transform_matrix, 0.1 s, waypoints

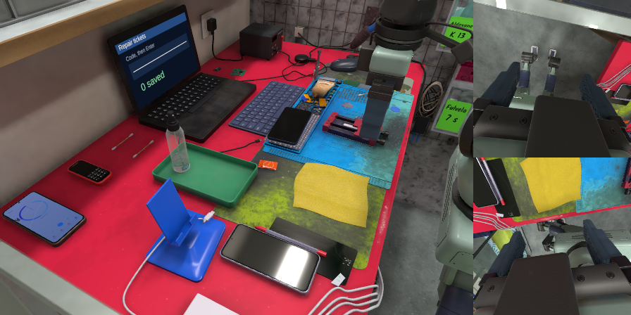R -13 -369 217, 0 0 -100, -100 0 0, 92. L 361 -41 259, 0 0 -100, 0 -100 0, 94. Camera 509 -347 522, -67 -37 -64, -47 88 -2
right matrix: 0.003 -1.000 -0.003 -0.013 -1.000 -0.003 0.005 -0.369 -0.005 0.003 -1.000 0.217; gripper: 0.092
left matrix: 1.000 0.000 0.000 0.361 0.000 -1.000 -0.001 -0.041 0.000 0.001 -1.000 0.259; gripper: 0.094

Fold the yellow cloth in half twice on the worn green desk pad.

right matrix: 0.003 -1.000 -0.003 -0.014 -1.000 -0.003 0.005 -0.369 -0.005 0.003 -1.000 0.208
left matrix: 1.000 0.000 0.000 0.361 0.000 -1.000 0.000 -0.041 0.000 0.000 -1.000 0.248
